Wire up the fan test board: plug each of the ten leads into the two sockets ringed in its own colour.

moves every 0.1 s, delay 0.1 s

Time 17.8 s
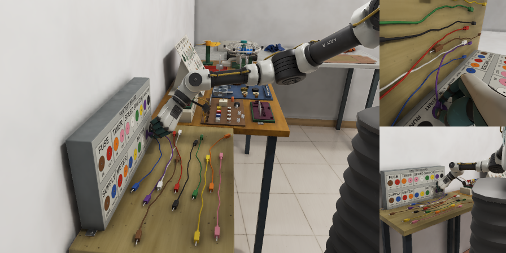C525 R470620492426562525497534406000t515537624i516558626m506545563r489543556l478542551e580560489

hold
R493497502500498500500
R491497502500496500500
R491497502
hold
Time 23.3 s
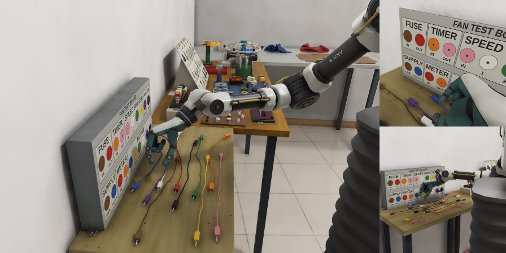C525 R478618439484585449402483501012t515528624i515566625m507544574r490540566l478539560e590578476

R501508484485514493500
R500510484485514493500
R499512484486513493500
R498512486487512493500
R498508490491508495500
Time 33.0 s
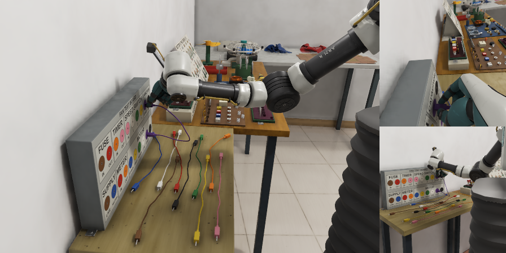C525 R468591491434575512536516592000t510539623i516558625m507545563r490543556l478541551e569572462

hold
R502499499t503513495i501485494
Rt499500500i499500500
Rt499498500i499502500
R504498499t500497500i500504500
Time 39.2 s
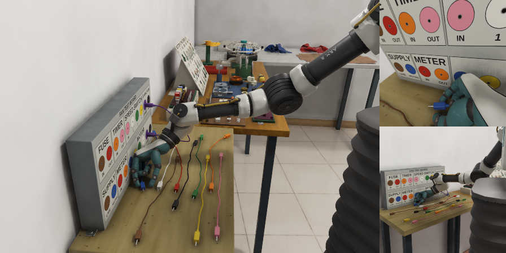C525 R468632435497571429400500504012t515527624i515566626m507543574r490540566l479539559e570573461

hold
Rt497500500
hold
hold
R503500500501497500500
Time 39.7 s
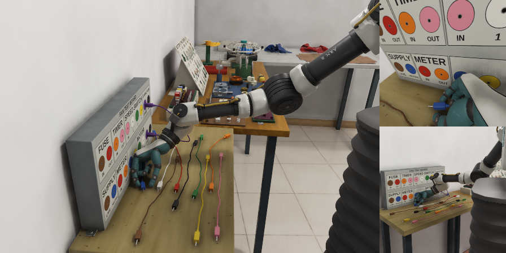C525 R468632435497571429400500504012t515528624i515566625m507543574r490540566l479539559e570573461

R504500501501493500500
R506500501500489500500
R507499502500488500500
R507500502501487500500
R507499501501489500500t496497500e464465483
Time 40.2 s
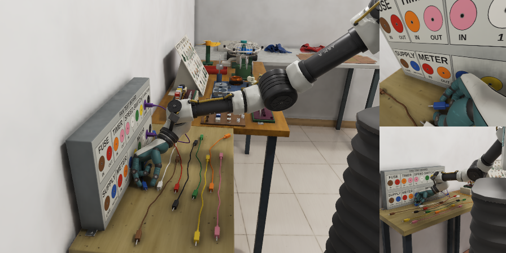C525 R470633436507570429400500490010t516529624i515566625m507543574r490540566l479539559e562567459

R507499499501492500500e466463483
Rt496496500i500499500m499500501e479476489
R505499498
Rt497495501
hold
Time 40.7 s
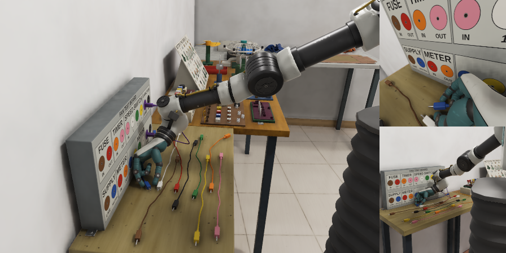C525 R471633436513571430402500481009t515530624i515566625m506543575r490540566l479539559e553556454

Rt497494501
Rt498500501i500496500
Rt499503500e507511504
R504498498t500503500i500495500e513518508
R504498498500500500500t500505500i501495500e513516507
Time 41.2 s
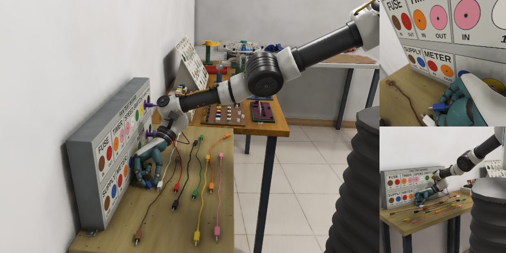C525 R472633436513571431402500481007t515531624i515562625m506543575r490540566l479539559e555559455

R503498498i501495500e506508504
Rt500504500i501495500
Rt499502499i500497499
Rt500508498i501492498m500500498r500500499l500500499
Rt500513496i502488496m501500497r500500497l501500497
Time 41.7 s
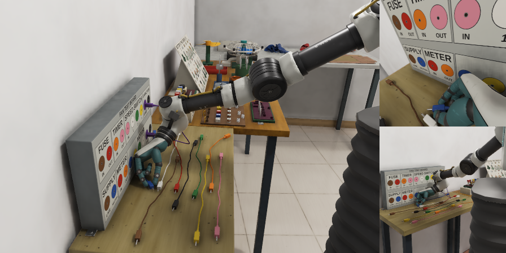C525 R472633436513571430402500481002t516533625i516558626m506543574r490540566l479539559e556561456

Rt500510497i501491497m501500497
Rt500511497i501491497m500500497r500500497l501501497
Rt499507498i500494498m500500497r500500497
R503498499i501494498m500500497l500500498
Rt499508498i501493498m500500497r500501497l500500498
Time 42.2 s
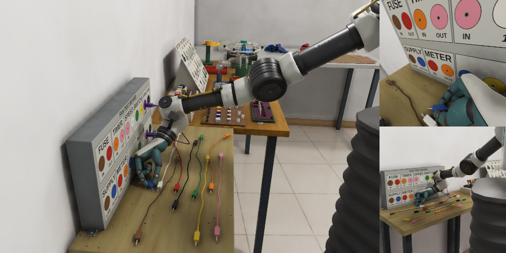C525 R472633436513571431402500481001t516534624i516557626m507543569r491540561l479540555e556561456

Rt500509497i502492497m500500497
Rt500510497i502490497m500500497r499501498l500501498
Rt500512496i502489496m500500497r499501498
Rt500513496l500501498
R501499500501502500500m500501498r500501498
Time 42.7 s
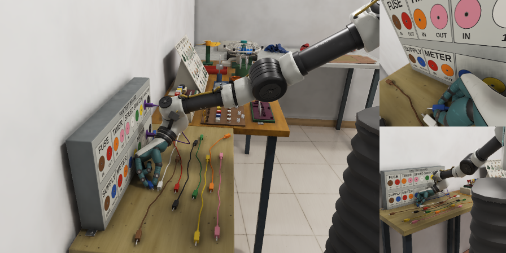C525 R472633436513571431402500481001t517534624i517557625m507544565r490542558l479541552e557561456

R501499499501506500500i501488496l500501499
R502499497500509500500r500501499
R504498496500510500500
R503499495500512500500
R502499494500516500500
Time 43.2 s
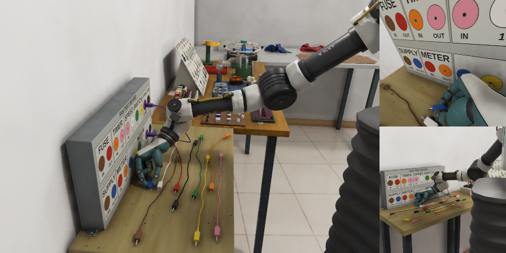C525 R471633436505571430400500494001t516534624i516557625m507545563r490542556l478542551e568571462

R502499493500520500500
R502499493499521500500
R501499493499521501500
R500499493500521501500
R500499493500521500500
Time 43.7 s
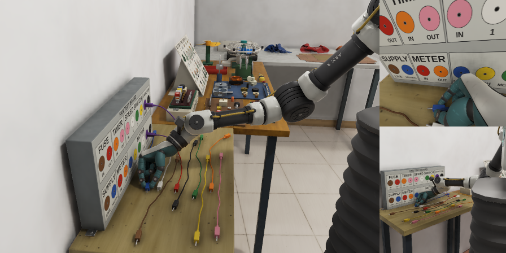C525 R470633434482571432403500525001t516534624i516557626m507545563r490542556l478542551e582582461

R500499493500521500500
R500498493499517501500
R501498495500510501500
hold
R500498499500501500500t500511497i502490497m500501499
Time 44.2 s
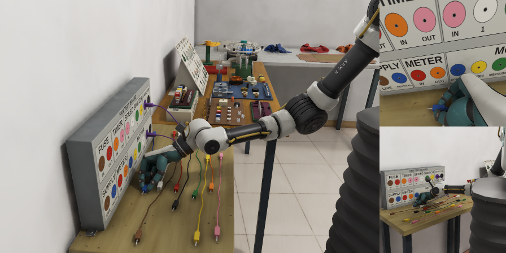C525 R470633432468571437411500545001t516534624i516557626m507545563r490542556l478542551e587586455

Rt499507498i501494498
Rt500505499i501496499m500500501
Rt500502500i500498500m500499501
Rt500499500i500501500
Rt500497499i499502499
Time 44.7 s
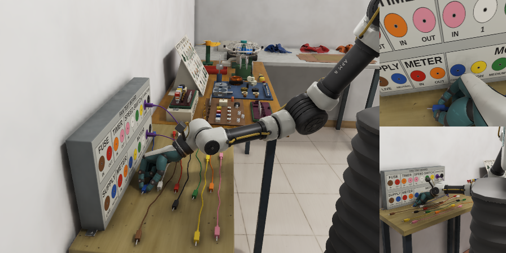C525 R469632432468571437411500546003t516533625i516558626m507545564r490542556l478542551e587586455

Rt500495499i499504499
Rt500495500i499507500m500499504r500499502l501498502
Rt499498500i499505500r500498506l500499503
Rt499501500r500500505l500498505
R501499500500499500500i500501500m500498504r500499503l500499504
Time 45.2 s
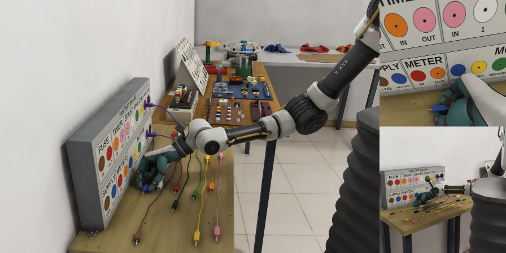C525 R469633432468571437411500546010t515529624i515564625m507544567r490541561l478540555e587586455

R500499500500494500500m500498504r500500502l500500502
R500499501500488500500r500500502l501500502
R499499501500484500500i500499500m500500502r500500502
R499498501500484500500r500500502l500500502
R500498500500489500500r500500502l500500502
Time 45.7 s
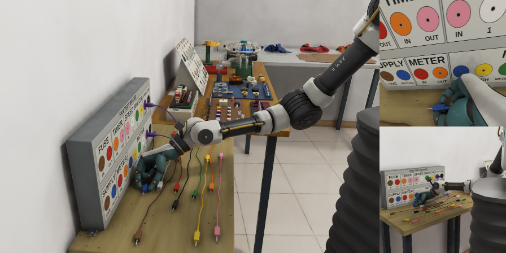C525 R469633432479571432405500530008t516530624i515564625m507542572r490541564l479539558e582583459

Rm499501501
Rr500499501
Rt498500501m500501501
Rm500501501
R500499499501497500500m500501501
R498499500501491500500m500501501
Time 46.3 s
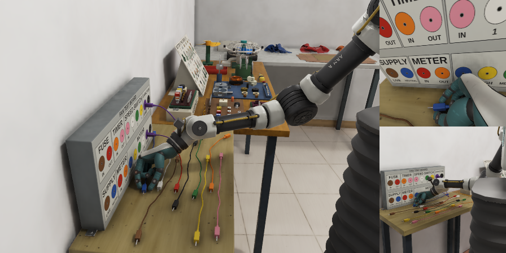C525 R469632432483571431403500525007t515531625i515564625m506543573r490540566l478539560e581581460

R496499500501485500500
R495499501500483500500
R497498500500486500500
R499498500500492501500t497500499
R501498500t497500499
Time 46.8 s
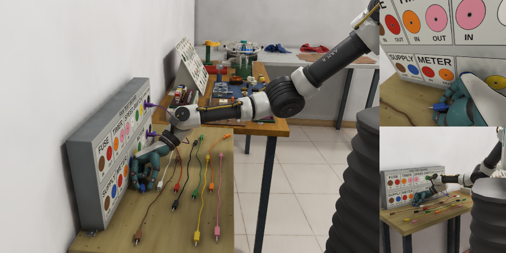C525 R468633432498571429400500504009t516529625i515563625m506543574r490540566l478539560e570574459

hold
R501498500500500500500t497500499
R501498499t497500499
hold
hold
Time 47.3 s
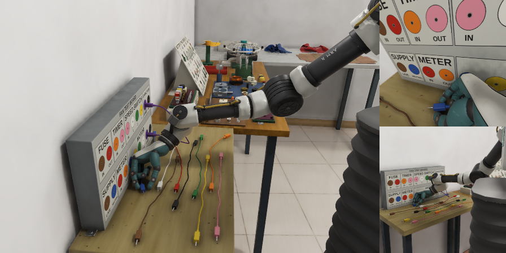C525 R468632432498571429400500503009t514529624i515564625m506543574r490540566l478539560e570574459

Rt499503500i500495500
Rt500503500
Rt500503501i500495500
Rt500503501i500495500
Rt500504500i501495500
Rt500503499i501496499
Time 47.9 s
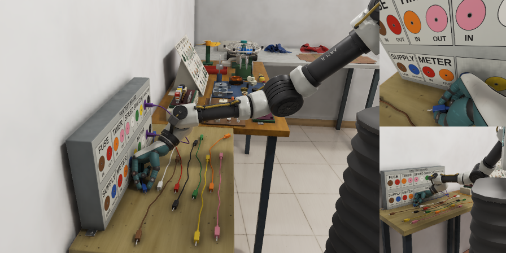C525 R468632432498571429400500503004t515532625i516558626m506544574r490540566l478539560e570574459

Rt500509497i501491497m500500499r500500499l500500499
Rt500511497i501489496m500500497r500500497l501500497
Rt500508498i501493498
Rm500500497r500500497l501500497
R502499499m500500497r500500497
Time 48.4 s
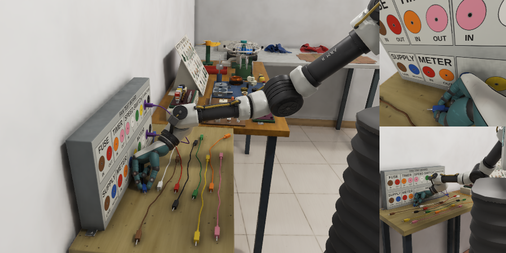C525 R468632432498571429400500503002t515533624i516556626m506544571r490540563l479539557e570574459

Rm500500497r500501498l500500498
hold
Rt500508498i501492497m500500498r500501499l500501499
Rt500509498i501491497m500500497r500501498l500501498
Rt500510497i502490496
R504496499t500512497i502488496m500500497r499501498l500501498
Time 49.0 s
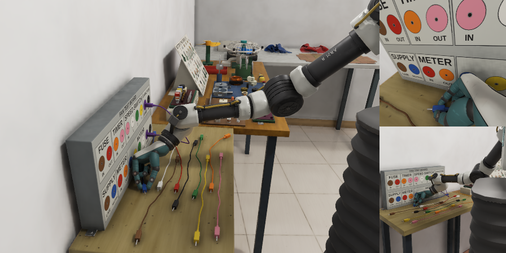C525 R468633432498571429400500503002t516533625i516556626m507544566r490541559l479540554e570574459

R508491497t500513496i502487496m500501498r499501498l500501498
R516484494501500500500t501511497i502489497m500501498r500501498
R526478491502500500500t500508498i501492498
R537476488504500500500t500507498i501493497m500500501l500500501
R546475485505500500500t500509498i501491497r500500501
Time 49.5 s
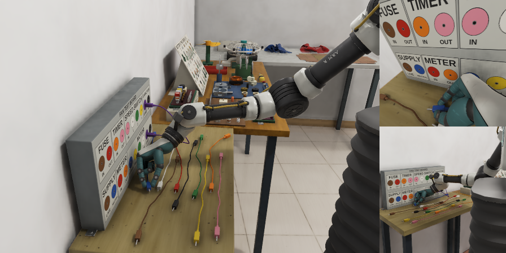C525 R474628430498572431400500503002t515533625i516556626m507545563r490542557l478542551e582579467

R549477482505502499500t501510497
R548480481503506496500t501511497i502490497m500500499r499500500l501500499
R542484483500511494500t501512496i502488495r499501499
R535488485496515492500t500513496i502487495r500501498l500500499
R529491487494517491500m500500499
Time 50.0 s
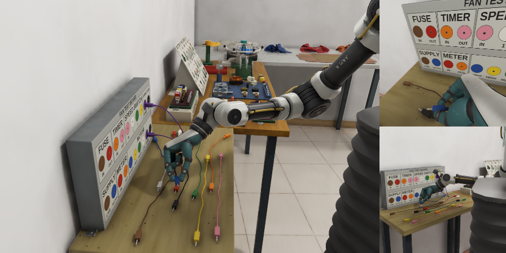C525 R495619423495576435401505513002t515533625i516556626m507545564r490543557l478542551e601583474

R524493487493518490500t501513496
R520495487492518490500t501510497i502491497
R517495486492518490500t500507498i501494498m500500501r500500501
R514496485492518490500m500500502r500499502l501500501
R509496483492518491500m500499503r500499502l501499502
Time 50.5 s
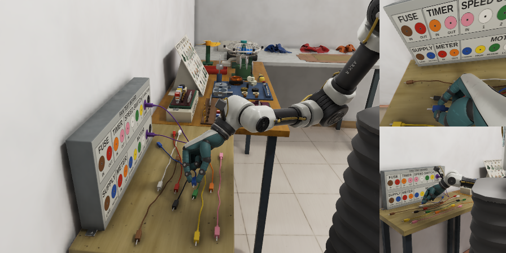C525 R505616417486569429411523539002t515533625i516556626m507545564r490543557l478542551e611589467

R503498483491517491500r500499502
R496499484491517491500
R491501488491517491500
R487501490491518492500
R486501493491518492500
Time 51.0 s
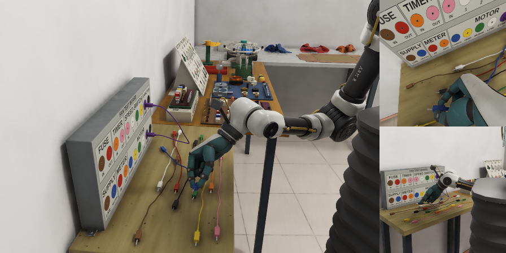C525 R504616410475561425430542557002t515533625i516557626m507544566r490542559l479540553e610594452

R486500494491518492500
R486501496491518492500
R486501496491518492500
R486501497491518492500
R485500497492518493500
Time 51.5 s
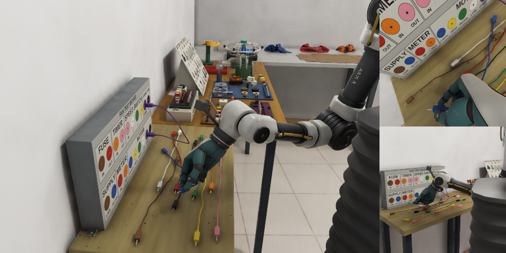C525 R496617408460554426455559567002t515533625i516557626m507544566r490542559l479540553e604594444

R485501498492519493500
R485501497492519493500
R485501498491519493500
R485500498491518494500
R485500498492519494500
